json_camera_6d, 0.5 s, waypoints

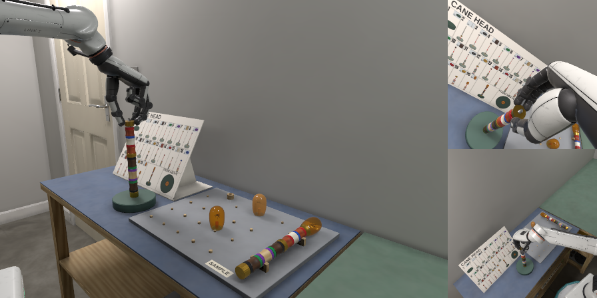R -298 -93 978, -1 97 23, 74 -15 66, 24, tips 22 44 176, 34 89 178, 9 89 177, -14 59 80, -31 59 73. Base. Camera 429, 0 -97 -24
{"arm": {"position": [-0.298, -0.093, 0.978], "rotation": [-0.677, -0.182, 0.713, 0.735, -0.149, 0.661], "gripper": 0.024, "thumb": [0.022, 0.044, 0.176], "index": [0.034, 0.089, 0.178], "middle": [0.009, 0.089, 0.177], "ring": [-0.014, 0.059, 0.080], "little": [-0.031, 0.059, 0.073]}, "base": [0.000, 0.000, 0.000]}

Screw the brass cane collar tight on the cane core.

{"arm": {"position": [-0.298, -0.096, 0.979], "rotation": [0.097, -0.226, 0.969, 0.995, 0.027, -0.093], "gripper": 0.009, "thumb": [0.023, 0.053, 0.174], "index": [0.033, 0.083, 0.176], "middle": [0.009, 0.085, 0.176], "ring": [-0.014, 0.061, 0.079], "little": [-0.030, 0.059, 0.072]}, "base": [0.000, 0.000, 0.000]}
